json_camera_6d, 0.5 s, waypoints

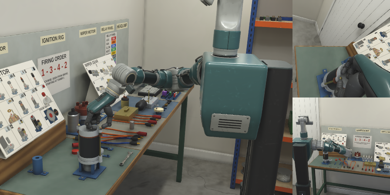R -173 119 1270, -3 96 29, -90 10 -43, 7, tips 18 31 106, 18 62 108, 6 43 73, -10 40 65, -22 40 57. Base. Camera 656, 4 -96 -28
{"arm": {"position": [-0.173, 0.119, 1.270], "rotation": [0.437, 0.271, -0.858, -0.899, 0.103, -0.425], "gripper": 0.007, "thumb": [0.018, 0.031, 0.106], "index": [0.018, 0.062, 0.108], "middle": [0.006, 0.043, 0.073], "ring": [-0.010, 0.040, 0.065], "little": [-0.022, 0.040, 0.057]}, "base": [0.000, 0.000, 0.000]}

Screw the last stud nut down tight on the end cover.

{"arm": {"position": [-0.173, 0.119, 1.267], "rotation": [0.992, 0.061, -0.106, -0.119, 0.287, -0.951], "gripper": 0.007, "thumb": [0.018, 0.031, 0.106], "index": [0.018, 0.062, 0.108], "middle": [0.006, 0.044, 0.073], "ring": [-0.010, 0.040, 0.066], "little": [-0.021, 0.040, 0.059]}, "base": [0.000, 0.000, 0.000]}
